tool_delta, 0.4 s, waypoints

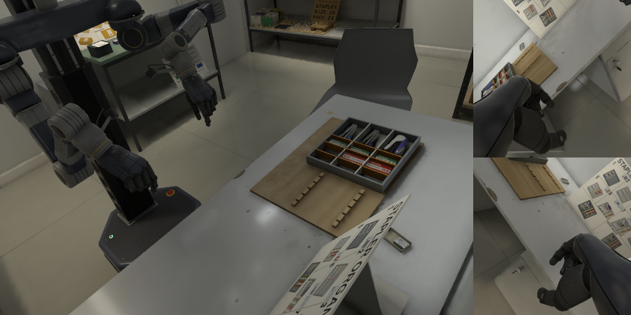R -332 529 605, 0 100 0, 94 0 -33, 26, tips 15 18 125, 16 75 125, 7 43 74, -10 40 66, -21 39 59. L -190 504 869, 0 100 0, -58 0 81, 26, tips 15 -19 124, 15 -75 125, 6 -44 74, -10 -41 66, -22 -39 59. Base. Camera 1397, -10 61 79, 99 16 0

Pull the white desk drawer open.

R500501501500500500504t500497501i500505501m499500505r499500500l500500499 L499499500500500500499t500500500i500501500m499500500r500500500l500500500 B500500500
